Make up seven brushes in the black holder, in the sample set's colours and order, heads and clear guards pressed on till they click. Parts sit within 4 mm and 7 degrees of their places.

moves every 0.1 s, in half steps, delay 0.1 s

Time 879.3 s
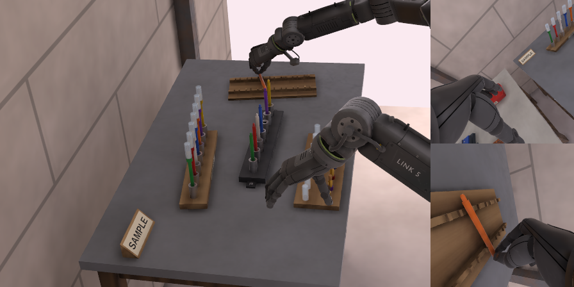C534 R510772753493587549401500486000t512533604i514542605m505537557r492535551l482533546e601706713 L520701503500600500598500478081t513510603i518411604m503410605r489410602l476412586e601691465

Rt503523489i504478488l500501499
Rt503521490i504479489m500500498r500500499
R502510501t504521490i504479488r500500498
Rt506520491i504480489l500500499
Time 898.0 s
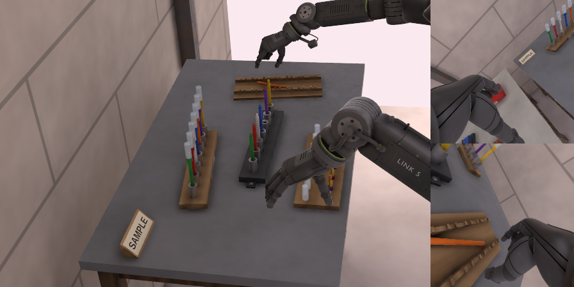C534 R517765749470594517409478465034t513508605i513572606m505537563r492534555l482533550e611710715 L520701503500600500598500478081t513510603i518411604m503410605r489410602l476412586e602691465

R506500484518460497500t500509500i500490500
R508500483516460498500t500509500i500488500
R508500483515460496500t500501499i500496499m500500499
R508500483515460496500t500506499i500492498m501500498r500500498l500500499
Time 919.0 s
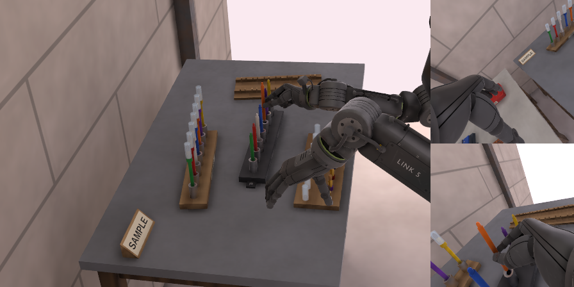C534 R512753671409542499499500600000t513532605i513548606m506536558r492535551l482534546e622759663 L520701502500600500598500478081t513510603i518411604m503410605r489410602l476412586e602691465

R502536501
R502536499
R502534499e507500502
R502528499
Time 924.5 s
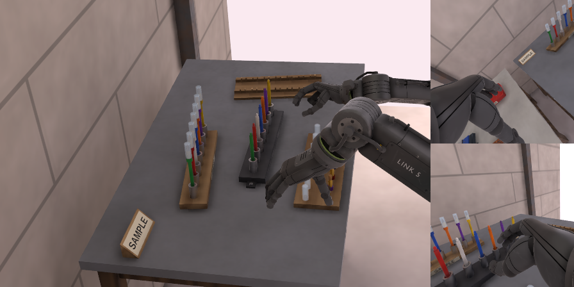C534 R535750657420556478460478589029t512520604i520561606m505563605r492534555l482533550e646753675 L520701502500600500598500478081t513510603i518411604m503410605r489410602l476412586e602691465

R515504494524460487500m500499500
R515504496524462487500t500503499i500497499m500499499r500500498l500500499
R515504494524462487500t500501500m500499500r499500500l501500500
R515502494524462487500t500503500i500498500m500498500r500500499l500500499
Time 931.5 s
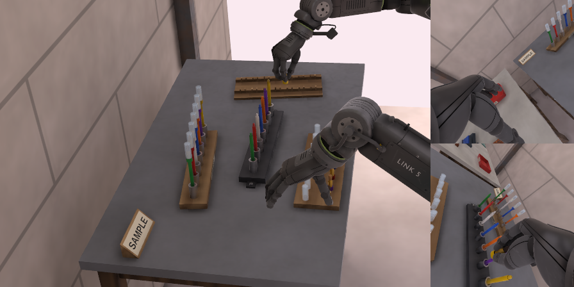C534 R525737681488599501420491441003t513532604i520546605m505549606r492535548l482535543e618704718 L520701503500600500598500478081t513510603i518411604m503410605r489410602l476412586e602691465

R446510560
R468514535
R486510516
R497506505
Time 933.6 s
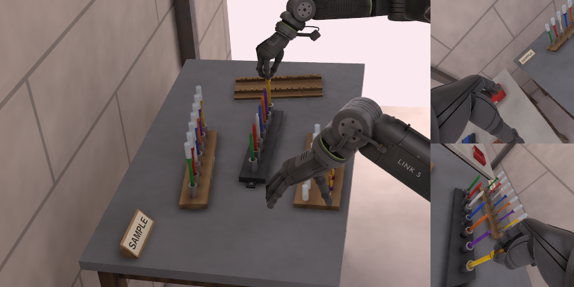C534 R516743693484599502420488441003t512532604i520546605m505549606r491535547l482535543e613709716 L520701502500600500598500478081t513510603i518411604m503410605r489410602l476412586e602691465

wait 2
R503518503
R503526505t502514495i499494498m499489495
R503530505t503519492i498491496m499487493
R502534506t503519492
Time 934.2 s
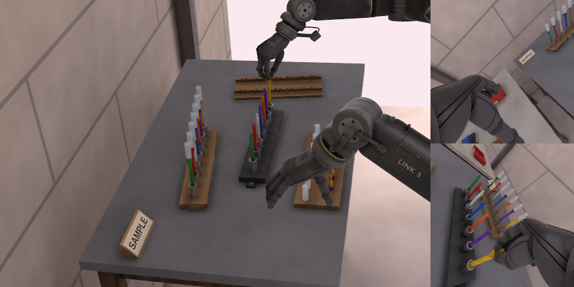C534 R516743693483599502420488441002t512532604i520545605m505549606r491536547l482535543e613709716 L520701502500600500598500478081t513510603i518411604m503410605r489410602l476412586e602691465

Rt503520492i498491496m500489495
hold
R501514502
R502506501
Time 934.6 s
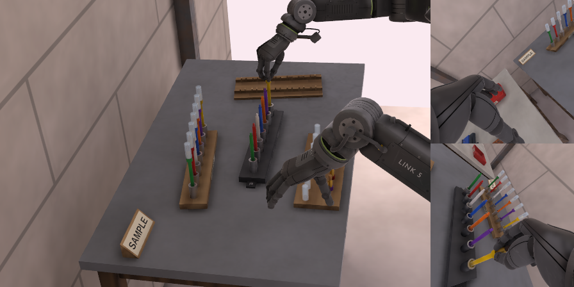C534 R516744693483599502420488441001t512534604i520546605m506550606r491536547l482535543e613709716 L520701502500600500598500478081t513510603i518411604m503410605r489410602l476412586e602691465

Re499492502
R501506502
hold
hold
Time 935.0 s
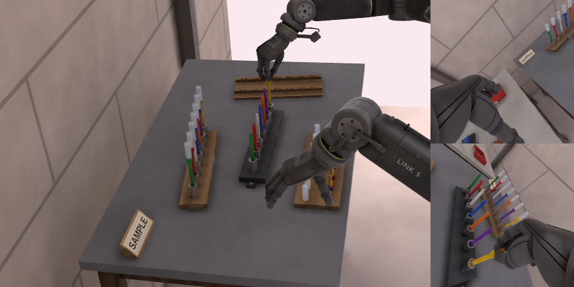C534 R516744693484599502420488441002t512534604i520546605m506550606r491536547l482535543e613708716 L520701502500600500598500478081t513510603i518411604m503410605r489410602l476412586e602691465

hold
R502504499
Rt502514494i498492497m499490495
R502502499t501505498i499497499m499497498
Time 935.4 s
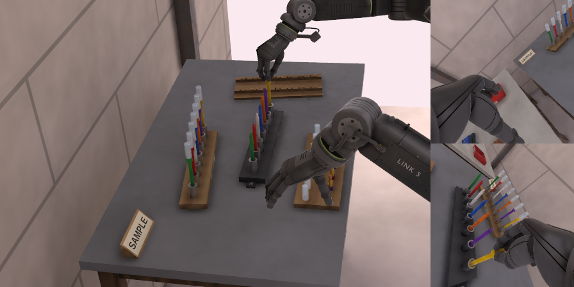C534 R516744693484599502420488441002t512534604i520546605m506550606r491536547l482535543e613708716 L520701502500600500598500478081t513510603i518411604m503410605r489410602l476412586e602691465

Rt500499500i500501500m500501500
Rt500499500i500502500
Rt500498500i500502500m501502500
Rt500498500i500503500m500503500
Rt501493500i500506500m500505499r500499501l500500501
Rt501489500i500510500m499507499r500500503l500499503
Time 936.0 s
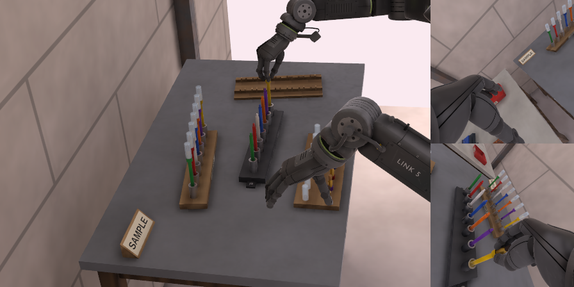C534 R516744693484599502420489441008t511531604i520549605m506554606r491536547l482535543e613708716 L520701503500600500598500478081t513510603i518411604m503410605r489410602l476412586e602691465

Rt501492500i500508500m499504499r500499504
Ri500503500m499500500r500499502l501498503
R502496499r500498503l501499503
R502472499r500499503l501499503
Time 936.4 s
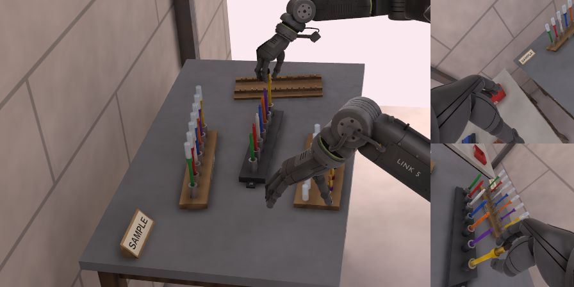C534 R516744693485599502420489441022t512522604i520557605m505558605r491535551l482533547e613708716 L520701503500600500598500478081t513510603i518411604m503410605r489410602l476412586e602691465

R504444499t500500501r500499503l500500503
R507418486500498500500
R512412468499498498500r500500502
R522438436499494496500
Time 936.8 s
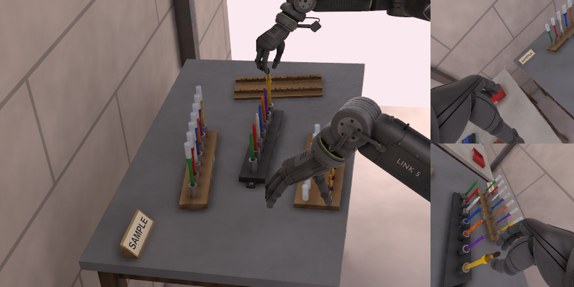C534 R517734692484599502420489441022t512522605i520557605m505557605r491533554l482533550e613706717 L520701503500600500598500478081t513510603i518411604m503410605r489410602l476412586e602691465

R533474406498492494500
R540506386500490494500
R544522378500490494500
R544532378498490494500
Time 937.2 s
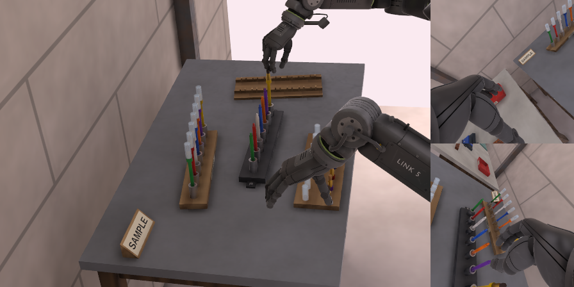C534 R522730676488599502423492437022t512522605i520556605m505557605r491534555l482533550e612704717 L520701503500600500598500478081t513510603i518411604m503410605r489410602l476412586e602691465

R544536378498490494500
R543540381498488492500
R542542379498488492500
R541544381498488494500
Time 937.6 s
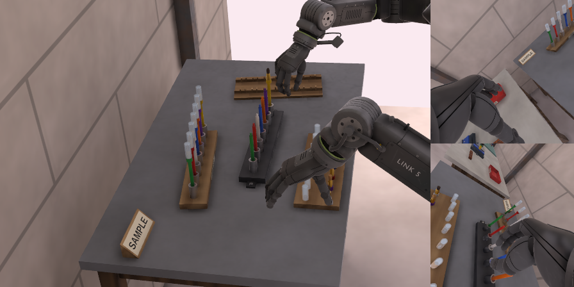C534 R529736655491600501427494432022t512522605i520556605m505557605r491534555l482533550e608709715 L520701503500600500598500478081t513510603i518411604m503410605r489410602l476412586e601691465

R541544381498490494500
R541546381498490494500
R541548383500490494500
R541550383500490494500e449548448
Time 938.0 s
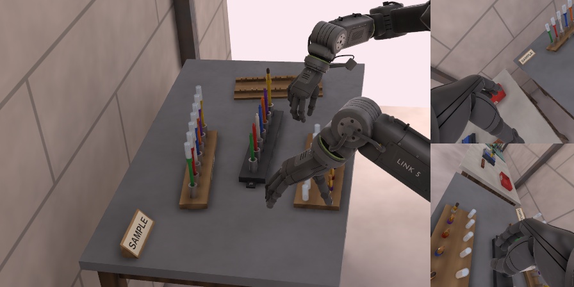C534 R536744634495600500431497428022t512522605i520556605m505557605r491534555l482533550e601717708 L520701503500600500598500478081t513510603i518411604m503410605r489410602l476412586e601691465

R542552385498490494500e447534450
R539554390498490494500e451532447
R537556399498490494500
R531556415499492496500
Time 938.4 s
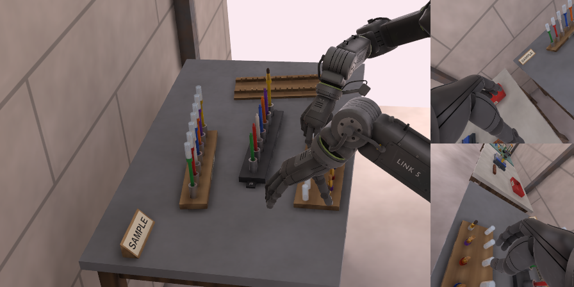C534 R543753615499600500435499424022t512522605i520556605m505557605r491534555l482533550e591725699 L520701502500600500598500478081t513510603i518411604m503410605r489410602l476412586e602691465

R526550435
R516534460
hold
hold
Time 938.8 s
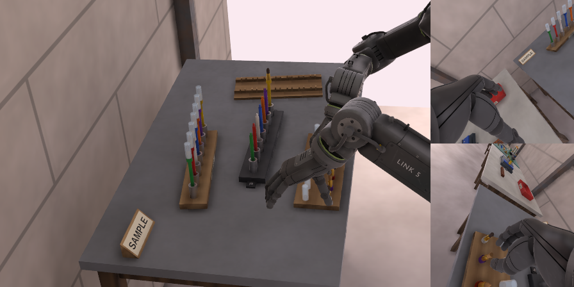C534 R547760604500600500437500422022t512522605i520556605m505557605r491534555l482533550e588731691 L520702502500600500598500478081t513510603i518411604m503410605r489410602l476412586e602691465

hold
hold
R501518502
R501536502
R501550502
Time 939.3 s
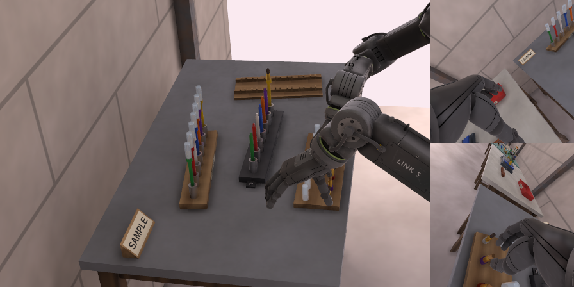C534 R547762604500600500437500422022t512522605i520556605m505557605r491534555l482533550e588732690 L520702502500600500598500478081t513510603i518411604m503410605r489410602l476412586e602691465

R501552502
R502548501
R502536501
R502522501
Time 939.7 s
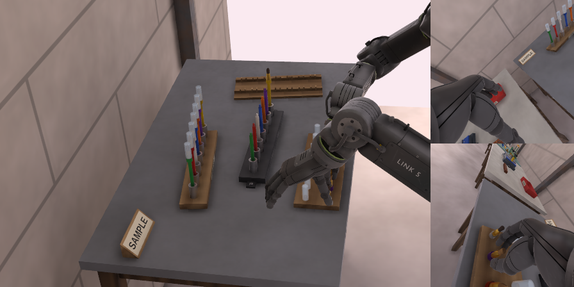C534 R547770604500600500437500422022t512522605i520556605m505557605r491534555l482533550e591735690 L520701502500600500598500478081t513510603i518411604m503410605r489410602l476412586e602691465

hold
hold
Rt500504500i500498500m500497500
Rt500506500i500496500m500495500
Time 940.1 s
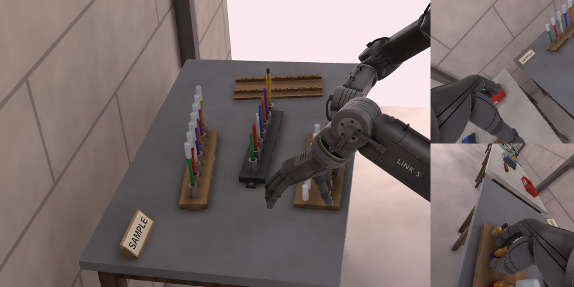C534 R547772604500600500437500422021t512522605i520556605m505557605r491534555l482533550e593736690 L520702502500600500598500478081t513510603i518411604m503410605r489410602l476412586e602691465

Rt500506500i500496500m500495500
Rt500506500i500495500m500495500
Rt500506500i500495500m500495500
Rt500506500i500495500m500495500
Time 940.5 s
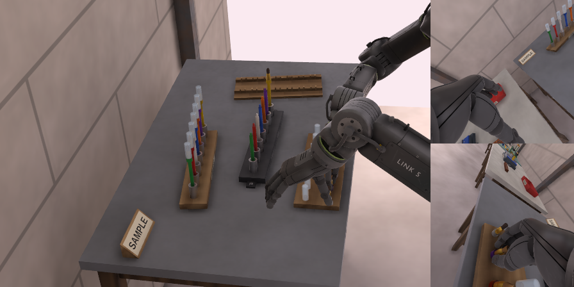C534 R547772604500600500437500422009t512529605i520551605m505551606r491534555l482533550e593736690 L520702502500600500598500478081t513510603i518411604m503410605r489410602l476412586e602691465

Ri500495500m500494500
Rt500501499i500495500m500499499
Rt500506498i499499499m500497498
Rt501512496i499498498m500496497r500500499l501500499
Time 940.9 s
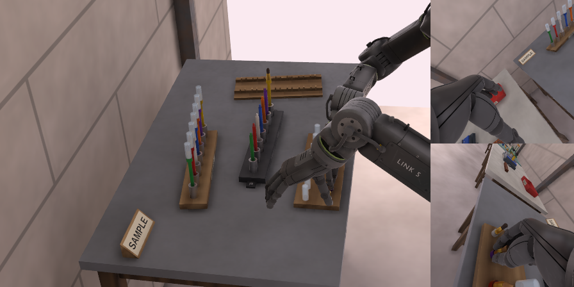C534 R547772604500600500437500422005t512530605i521547606m505548606r491534555l482533550e592736690 L520702502500600500598500478081t513510603i518411604m503410605r489410602l476412586e602691465

R500498500i499499499r500500497l501500498
R500480500t501510497i499497499m500495498
R499458504l500500498
R493432520t501508498r500500498l500500498
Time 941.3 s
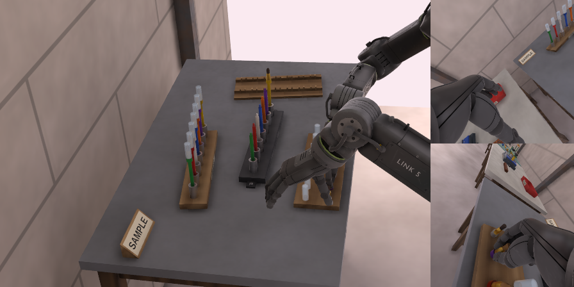C534 R547770604500600500437500422003t512533605i520549605m506550606r492534553l482533548e592735690 L520701502500600500598500478081t513510603i518411604m503410605r489410602l476412586e602691465

R484416542499500502500
R474414565499500504500i499495498m499493497r500500498l501500498
R465420584500500506500t502509497r500500498
R458432598500500506500t502511496m499492496r500500498l500501498
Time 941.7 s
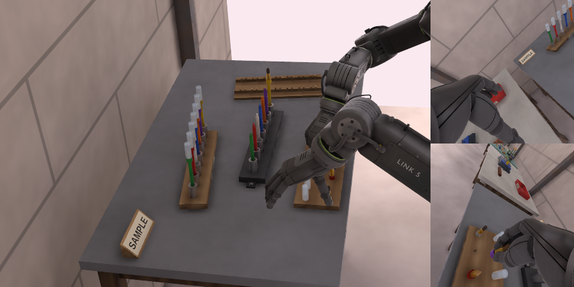C534 R543756611498600499437498422003t512533605i520548605m505549606r492533551l482533546e590729695 L520702502500600500598500478081t513510603i518411604m503410605r489410602l476412586e602691465

R456440605500500506500r500501498
R453448610500500506500i499494498m500493497l500501498
R452454612500500506500t500507498i499495499m500495498
R450460615500500506500t500508498r500501499l500501499
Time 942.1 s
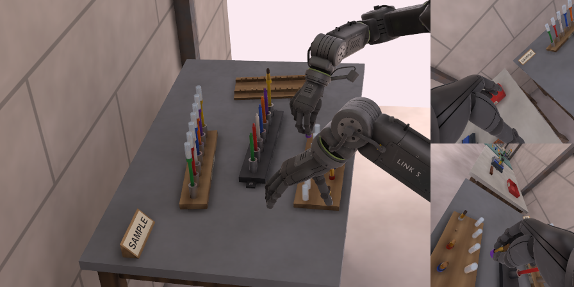C534 R535746629494600499437496422003t513533605i520549605m505548606r492534549l482534544e595718705 L520701502500600500598500478081t513510603i518411604m503410605r489410602l476412586e602691465

R450466615500500506500t500509497i498494498m500494497
R450468615500500506500t501511496r500501499
R448472615498500509500
R449476617r500501499
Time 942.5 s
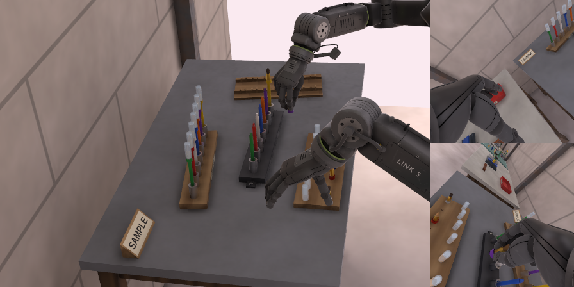C534 R526740649491600498438493422003t513533605i520549605m505548606r492535548l482535543e601710712 L520701503500600500598500478081t513510603i518411604m503410605r489410602l476412586e602691465

R449480619500500506500
R450484615500500506500
R454492608500500506500
R460504591502502506500
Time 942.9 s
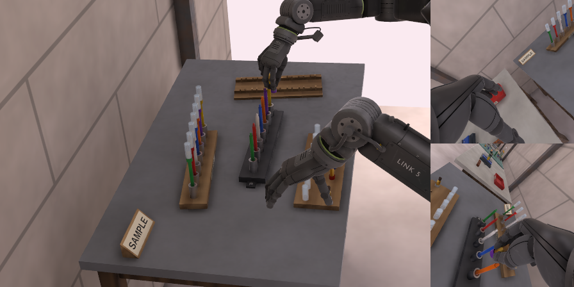C534 R517736670487599497438490422003t513533605i520549605m505548606r492536547l482535543e604707714 L520701503500600500598500478081t513510603i518411604m503410605r489410602l476412586e602691465

R470512574
R481514546
hold
Rt500509497
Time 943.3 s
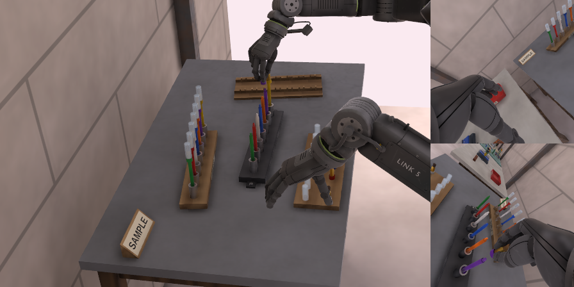C534 R511737681485599497438489423003t513533605i520549605m505548606r492536547l482535543e603707713 L520701503500600500598500478081t513510603i518411604m503410605r489410602l476412586e602691465

Rt500507498i499495499m500495498
Rr500500501
hold
R504502501l500500501
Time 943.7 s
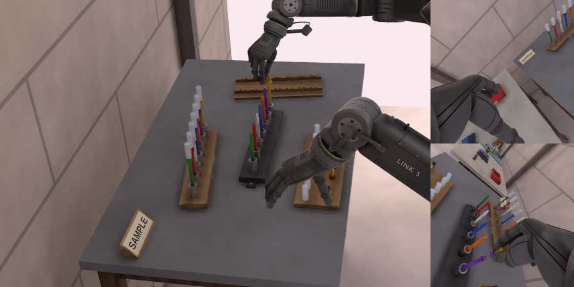C534 R511738682485599498438489423003t512532605i520548606m505548606r492536548l482535543e602707713 L520701503500600500598500478081t513510603i518411604m503410605r489410602l476412586e602691465

R510508499
R511514501e512498505
R509518502e509498504
R504520501
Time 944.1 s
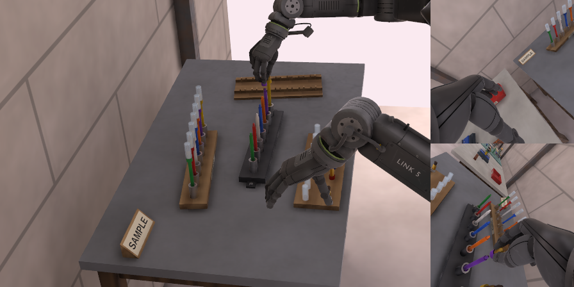C534 R512739682485599498438489423003t512532605i520548606m505548606r492536548l482535544e603707714 L520702503500600500598500478081t513510603i518411604m503410605r489410602l476412586e602691465

R502518499499500502500
R502518501
R503518505
R503518505500500500500
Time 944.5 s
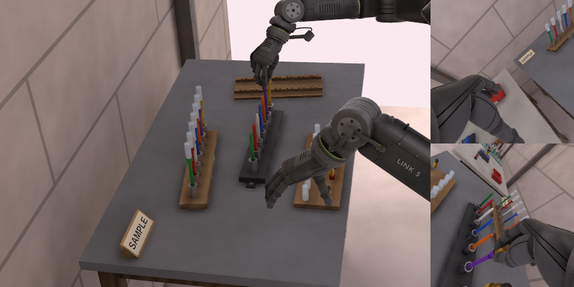C534 R513742682484599497438488423003t512532605i520548606m505548606r492536548l482535544e604708714 L520701503500600500598500478081t513510603i518411604m503410605r489410602l476412586e602691465

Rt500509497i499495498m500495497
R502512501t501510497m500494497
Rt501511497l500500499
Rr499500499
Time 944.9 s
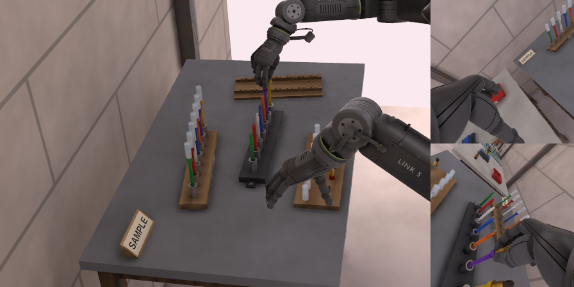C534 R513743682484599497438488423003t511533605i520548605m505549606r492536548l482535544e605708714 L520701502500600500598500478081t513510603i518411604m503410605r489410602l476412586e602691465

hold
Ri499494498
R501512502t502512495i499493497m499492496
R501518504t503519492i498490496m499488494
R503524505t504521491i498489496
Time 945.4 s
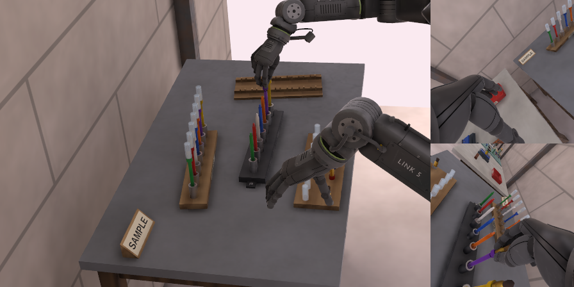C534 R513743682484599497438488423002t511533605i520548605m505549606r491536547l481535543e605708714 L520701502500600500598500478081t513510603i518411604m503410605r489410602l476412586e602691465

R503530505m500488494
R502534506t505519492m500487494
R499532504t505521491i497491496m500488494
hold
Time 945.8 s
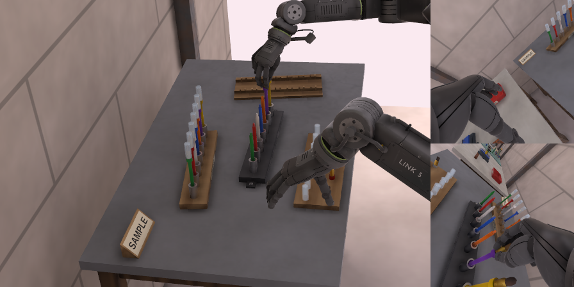C534 R513744683483599497438488423001t511535604i521547605m505550606r491536547l481535543e605709714 L521701502500600501598500478081t513510603i518411604m503410605r489410602l476412586e602690465

R502514501
R504506501
R502504501
hold
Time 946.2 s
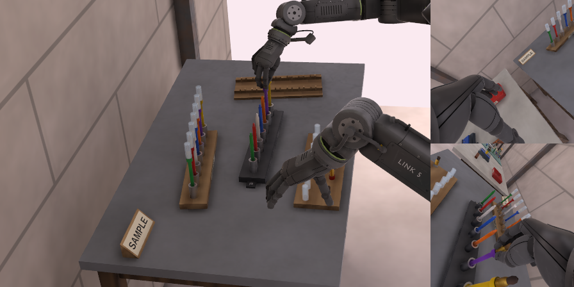C534 R513744683484599497438488423001t511535604i520548605m505550606r491536547l481535543e605709714 L520702502500600500598500478081t513510603i518411604m503410605r489410602l476412586e602691465

hold
hold
R502502499
Rt503515494i498492497m499490496
Rt501505498i499497499m500496498
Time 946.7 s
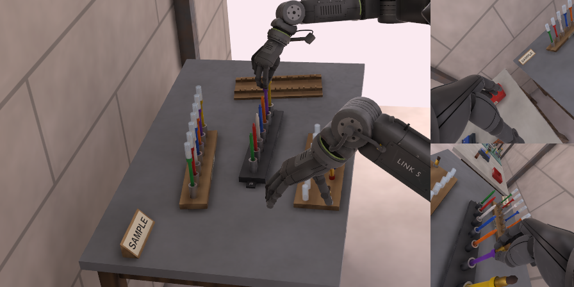C534 R513744683484599497438488423001t511535604i520548605m505550606r491536547l481535543e605709714 L520701503500600500598500478081t513510603i518411604m503410605r489410602l476412586e602691465

R502502499t500499500i500501500m500501500
Rt500499500i500501500m501502500
R502502499t500499500i500502500m500502500
Rt500498500i500502500m500503500
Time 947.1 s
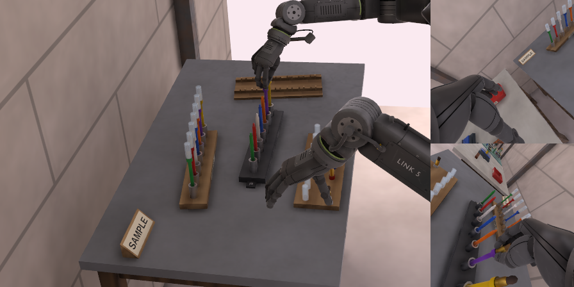C534 R513744683485599497438488423005t510534604i520550606m505552606r491536547l481535543e605709714 L520701503500600500598500478081t513510603i518411604m503410605r489410602l476412586e602691465

Rt501492500i500506500m500505500r500499501l500500501
Rt502487500i500510500m500508499r500499504
Rt502490500i499508500m500505499r500499503l501498503
Ri500502500m500500499r500499506l501497504
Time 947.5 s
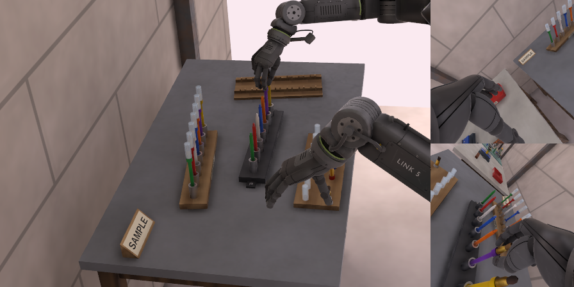C534 R513744683485599497438488423020t512525604i520558606m505558606r491535550l481535544e605709714 L520701503500600500598500478081t513510603i518411604m503410605r489410602l476412586e602691465

R502496499i500498500l501499504
R502470499i500497500l500500503
R503438497r500500502l500500502
R513416486499502498500
